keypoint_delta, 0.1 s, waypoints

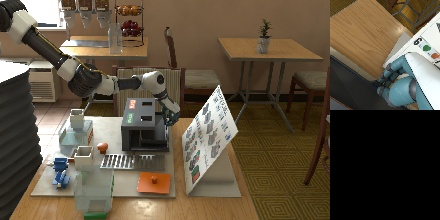R 25 677 1331, -20 98 3, 98 20 8, 0, tips 15 39 124, 23 53 125, 6 52 125, -10 43 56, -22 41 51. Base. Camera 1516, 1 42 91, 100 -2 0

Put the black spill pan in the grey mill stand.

R507509504487495497487497497t502535481i498488495m498482488r500500500l500500500 B500500500
